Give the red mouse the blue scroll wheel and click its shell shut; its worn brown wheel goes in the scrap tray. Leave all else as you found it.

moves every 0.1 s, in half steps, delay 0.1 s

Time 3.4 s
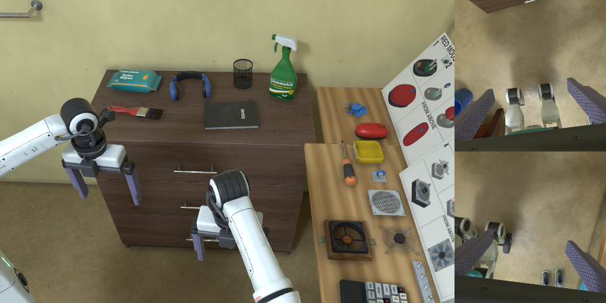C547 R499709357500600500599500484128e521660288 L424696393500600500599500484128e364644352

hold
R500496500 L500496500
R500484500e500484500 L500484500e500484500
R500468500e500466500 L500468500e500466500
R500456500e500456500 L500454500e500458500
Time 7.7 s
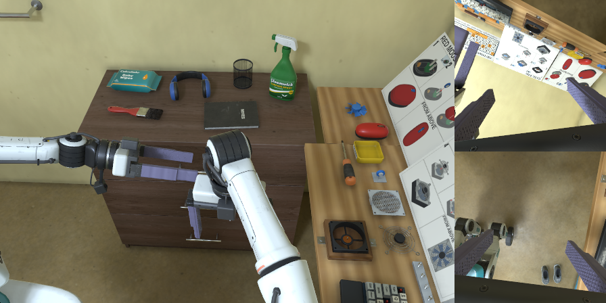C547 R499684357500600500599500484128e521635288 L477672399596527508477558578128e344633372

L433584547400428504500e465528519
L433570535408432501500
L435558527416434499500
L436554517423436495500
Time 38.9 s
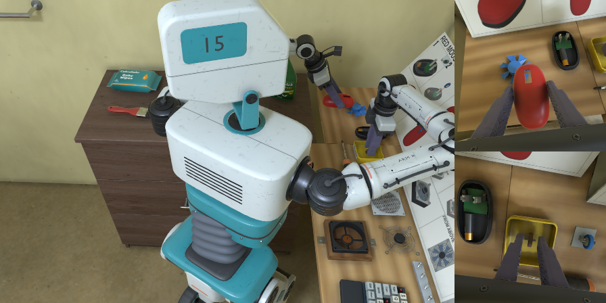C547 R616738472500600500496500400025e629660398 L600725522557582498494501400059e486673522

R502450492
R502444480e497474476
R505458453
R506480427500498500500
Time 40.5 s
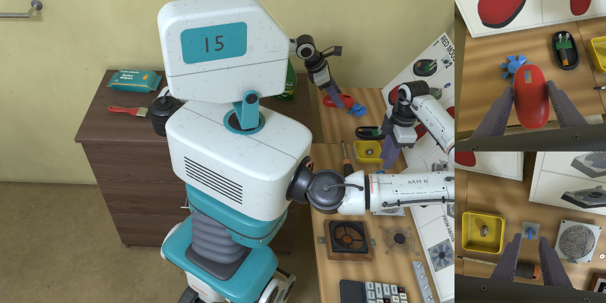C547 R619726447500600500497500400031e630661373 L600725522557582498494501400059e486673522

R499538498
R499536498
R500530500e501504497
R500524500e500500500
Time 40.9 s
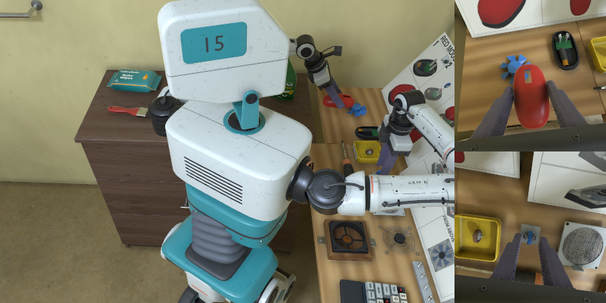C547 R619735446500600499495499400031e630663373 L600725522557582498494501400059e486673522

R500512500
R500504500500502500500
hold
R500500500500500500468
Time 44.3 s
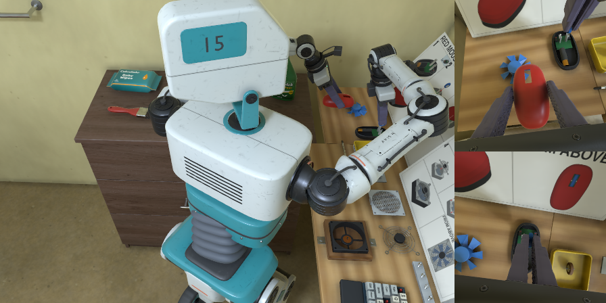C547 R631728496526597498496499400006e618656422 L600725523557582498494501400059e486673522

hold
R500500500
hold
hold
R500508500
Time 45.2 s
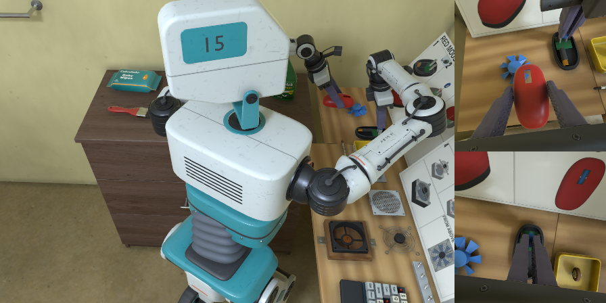C547 R632733497526597499496500400006e618658423 L600725522557582498494501400059e486673522

R500510500
R500508500
hold
hold
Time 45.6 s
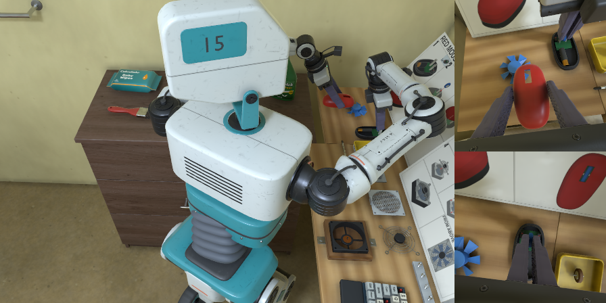C547 R631735497526597499496500400006e618658423 L600725522557582498494501400059e486673522

R500502500500500500521
hold
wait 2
R500500500
hold
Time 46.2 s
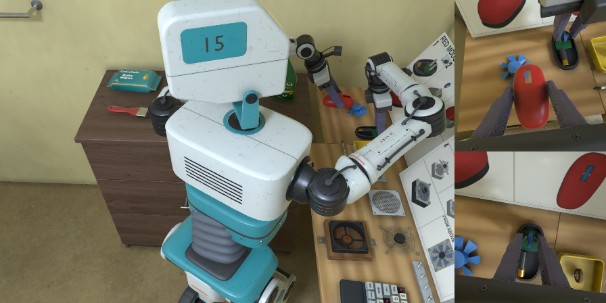C547 R631735497526597499496500400027e618658423 L600726522557582498494501400059e486673522

hold
hold
R500478500
R500456496
R500450472
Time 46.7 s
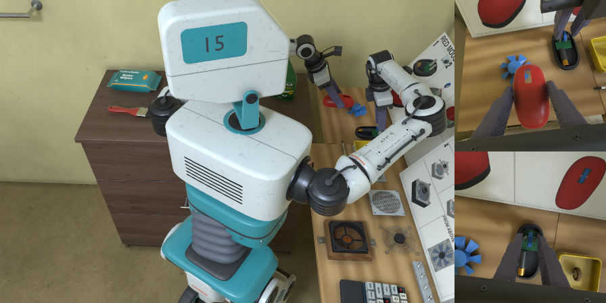C547 R631732497526597499496500400027e618658423 L600726523557582498494501400059e486673522

R499456443 L502500499
R498468415 L513500490
R497482397 L528498481
R498490387 L544498469500498500500
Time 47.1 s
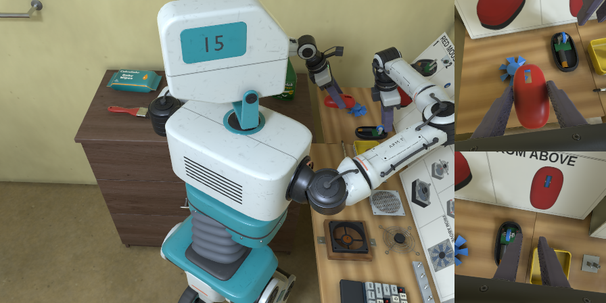C547 R631723482527596500496501400027e622652411 L602725521557582498494501400059e487673522

R498492387 L555500460
R496490388e516502398 L562500456500498500500
R497490393 L563498458
R497492413 L563498458499498498500
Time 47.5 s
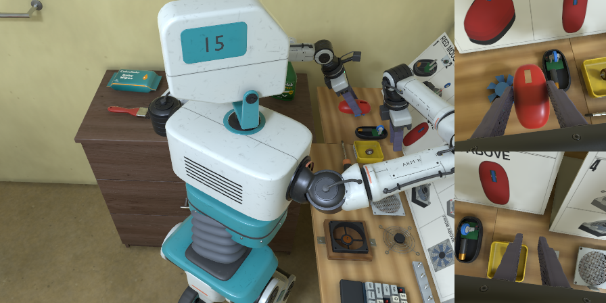C547 R630721458527596500496501400027e628652387 L614725512557582498495500400059e499673515

R498496438 L559498458e556496453
R499498468 L548498467
L533498478502498499500
L519500489
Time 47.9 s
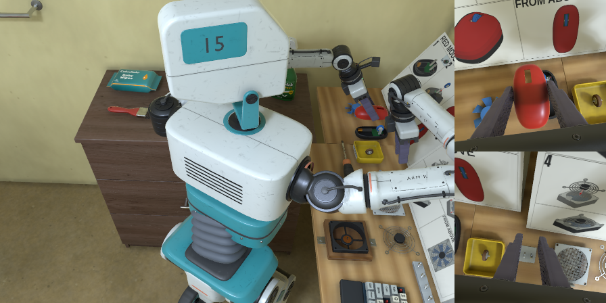C547 R630720447526596500496501400027e628655374 L626725504557582498496500400059e511673505

hold
L500500500499500498500
hold
L498500501
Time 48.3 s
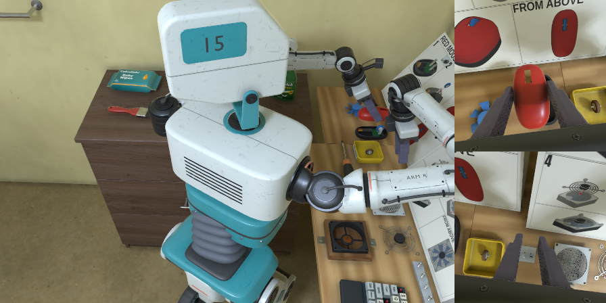C547 R630720447526597499496500400027e628655374 L627725503558582498497500400059e513673503

L499502498
L498510485
L500520472501502502500
L500530472
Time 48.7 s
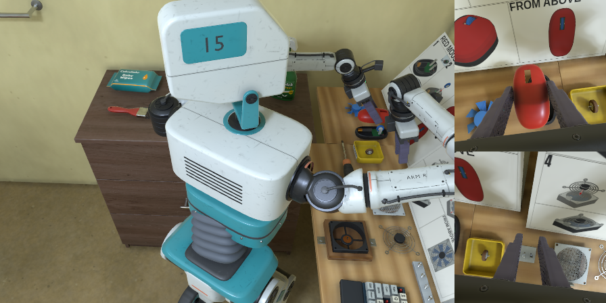C547 R630720447526597499496500400027e628655374 L627727501558582498497500400059e513673503

L499536479
L499538491
L499532498
L500518500
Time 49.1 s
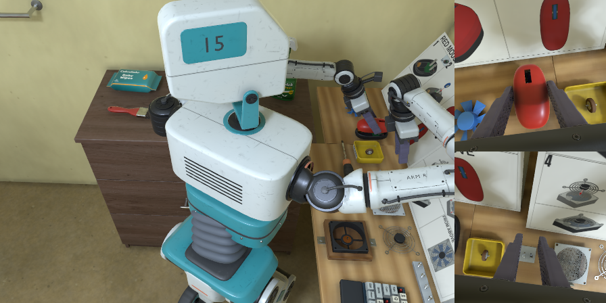C547 R630720447526597499496500400027e628655374 L627734497557582498496500400059e513677503

L500506500
hold
hold
L501504497
L501510497500498500500
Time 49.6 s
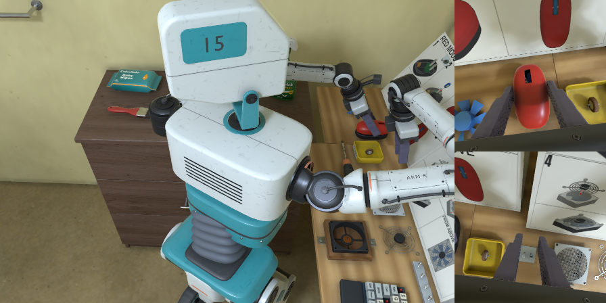C547 R630720447526597499496500400027e628655374 L627736497557582498496500400059e513678503

L502512499
L500512500
L500512500
L500514500e502500499
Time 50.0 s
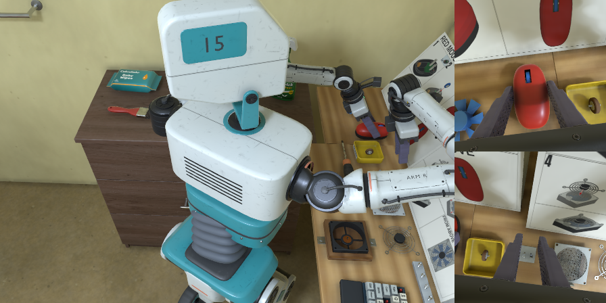C547 R630720447526597499496500400027e628655374 L627739497557582499497500400059e513679503

L500518500
L498524501
L498526501
L498524501500500504500
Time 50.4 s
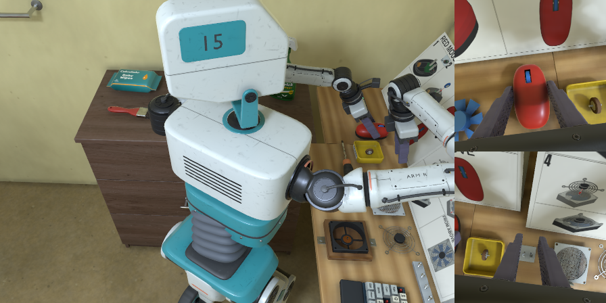C547 R629720447526596499496500400027e629654374 L627739497558581499497501400059e513679503

L500522500
hold
hold
L500514500
L500504500
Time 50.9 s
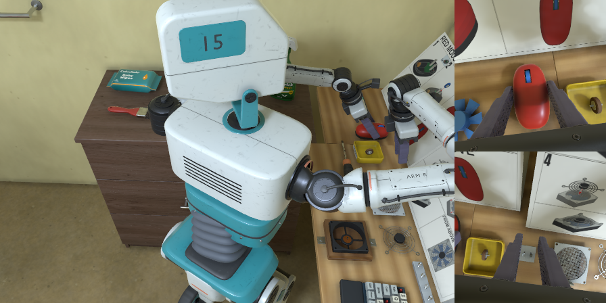C547 R629720447526596499496500400027e629655374 L627739497558581499497501400059e513679503

L499496498
L499488498
L500488500
hold
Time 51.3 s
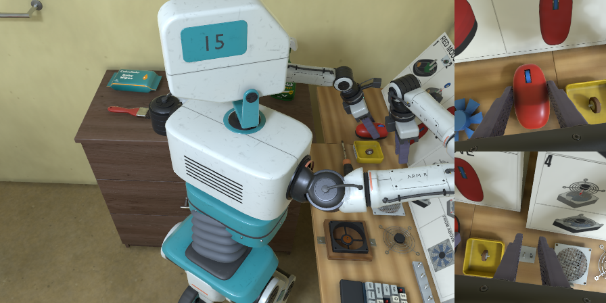C547 R630720447526597499496500400027e629655374 L627738497557582499497501400059e514678503

hold
hold
L500502500
L500506500
L500506500
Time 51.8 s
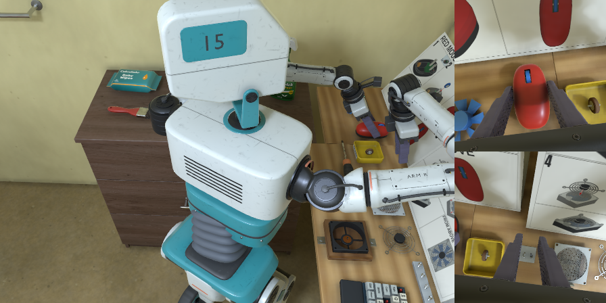C547 R630720447526597499496500400027e629655374 L627738497557582499497501400059e514678502

L500506500500500500517
hold
hold
hold
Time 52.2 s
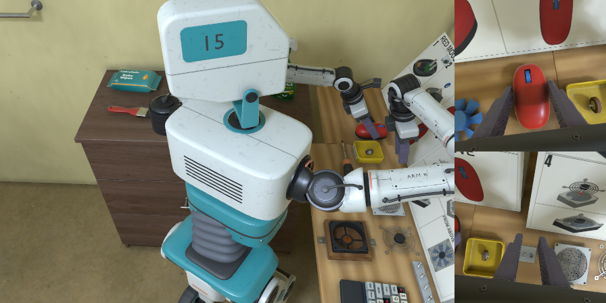C547 R630720447526597499496500400027e629655374 L627739497557582499497501400059e514679502

hold
hold
L500498500
L500482500
L500464500
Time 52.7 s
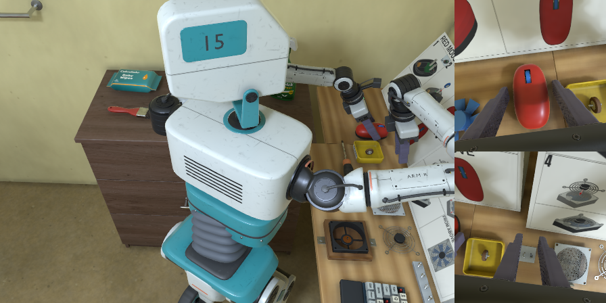C547 R630720447526597499496500400027e629655374 L627739497557582499497501400076e514679502

L497448502
L490436506
L479426515e481456516
L468424524e468452524
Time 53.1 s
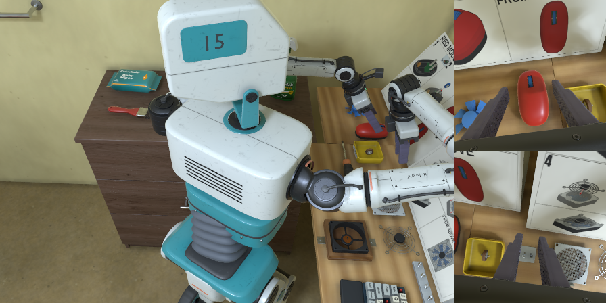C547 R630720447526597499496500400027e629655374 L626728498557582499497501400076e513673503

L469440523
L479460515
L490482506
hold
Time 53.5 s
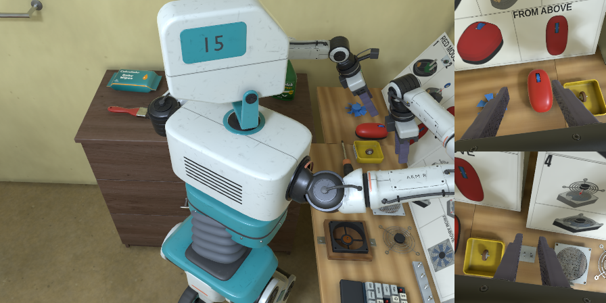C547 R630720447526597499496500400027e628655374 L620715502557582499497501400076e507666508

hold
hold
hold
hold
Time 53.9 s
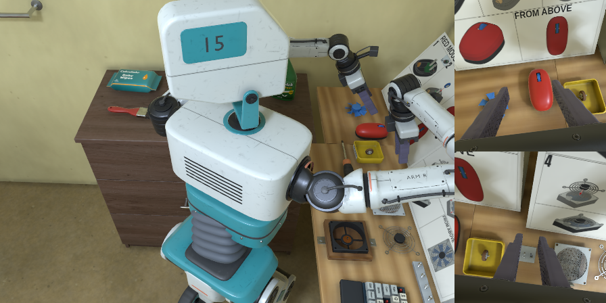C547 R630720447526597499496500400027e628655374 L620714502557582499497501400076e507665508

hold
hold
hold
hold
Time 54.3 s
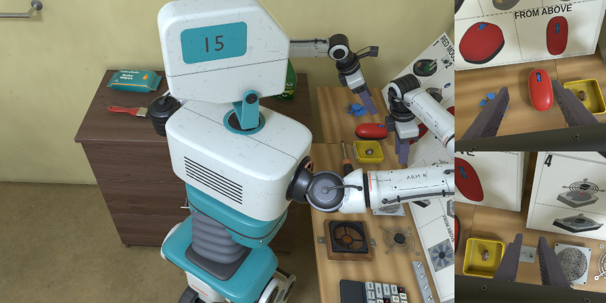C547 R630720447526597499496500400027e628655374 L620714502557582499497501400076e507665508

done
